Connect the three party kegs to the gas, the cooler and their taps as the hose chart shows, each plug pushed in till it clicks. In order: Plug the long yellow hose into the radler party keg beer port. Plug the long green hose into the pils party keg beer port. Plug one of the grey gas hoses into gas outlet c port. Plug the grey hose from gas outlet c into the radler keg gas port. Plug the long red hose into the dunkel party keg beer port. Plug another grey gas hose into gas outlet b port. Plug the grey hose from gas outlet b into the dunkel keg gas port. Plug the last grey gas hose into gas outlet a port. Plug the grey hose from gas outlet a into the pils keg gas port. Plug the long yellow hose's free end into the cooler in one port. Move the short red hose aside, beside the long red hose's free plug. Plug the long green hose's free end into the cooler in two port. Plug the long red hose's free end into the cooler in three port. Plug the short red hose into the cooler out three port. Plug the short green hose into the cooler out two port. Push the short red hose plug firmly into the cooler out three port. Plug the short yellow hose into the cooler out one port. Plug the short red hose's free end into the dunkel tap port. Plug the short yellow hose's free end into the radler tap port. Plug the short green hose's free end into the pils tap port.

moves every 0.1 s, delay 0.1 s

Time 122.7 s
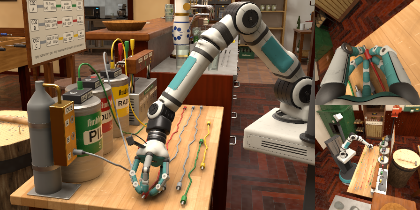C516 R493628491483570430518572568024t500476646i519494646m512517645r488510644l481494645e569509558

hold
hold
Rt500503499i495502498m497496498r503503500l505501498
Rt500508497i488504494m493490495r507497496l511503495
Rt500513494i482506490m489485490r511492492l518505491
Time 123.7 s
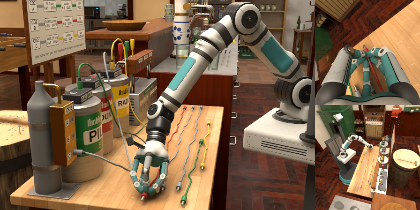C516 R492628492483570430517572568010t500486642i513494644m509511643r491506642l489494642e569510558

Rm490488492
hold
R502501499
R502497499i484507490m490488491l512507492
R502491499t500506497
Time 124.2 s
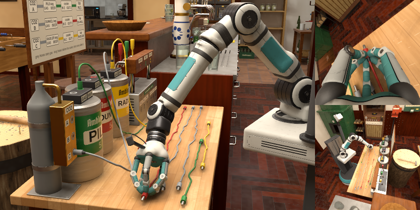C516 R492628492483570430517572568009t500486642i513494644m509510644r491506642l489494643e569510558

R502482499r510492492
R501476500l513506492
R501474501499500501500m490487490r511492492
R501479501
R501488500
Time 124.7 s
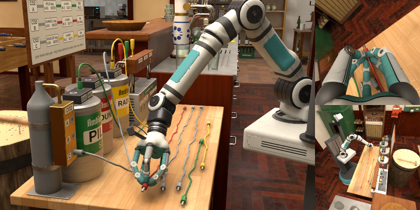C516 R493619491482568429516573566009t500487642i513494644m509511644r491506642l489495643e573505560

hold
hold
hold
R499482501504497502500
R497465502508494504500
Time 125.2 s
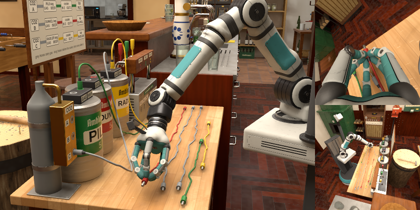C516 R493616491482568429516573566009t500487642i513494644m509511644r491507642l490495643e575504560

R497452503510492505500t500506497
R496448503511491505500
R496446504513491506500r511491492
R496446505513491506500
R497446507514491506500i484507490
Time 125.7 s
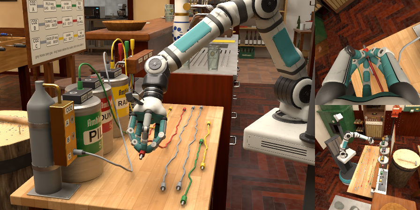C516 R490593493485579440500560580009t500487642i513494644m509511644r491507643l490495643e585497563

R497447511514491506500
R496449515515492506500
R495453520515492506500
R493459528515492506500
R491466536516492506500
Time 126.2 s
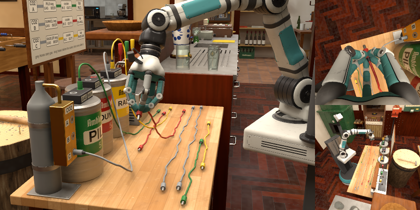C516 R488566501483590461480536591009t500487642i513495645m509511644r491507643l489495643e592493564

R489471542516492506500
R489475544515493505500
R488478546515493505500
R487480546515493505500
R487482546515493504500
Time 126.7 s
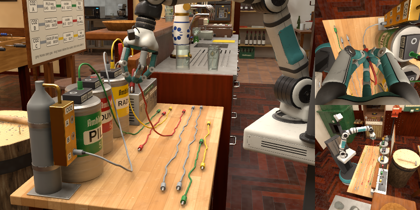C516 R481551523477596485465507593009t500487642i513495645m509511644r491507643l489495643e592493566

R486483546515494504500
R485484547515494504500
R484485547515494504500
R482486546516494503500
R480488545516494503500
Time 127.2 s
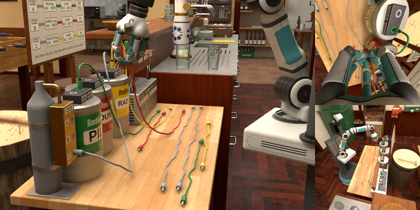C516 R473542549470595508455479587009t500487642i513495645m509511644r491507643l489495643e590494569

R477490544515494503500
R474492543516494503500
R470496540516495502500
R467500537516495501500
R467505531515495501500
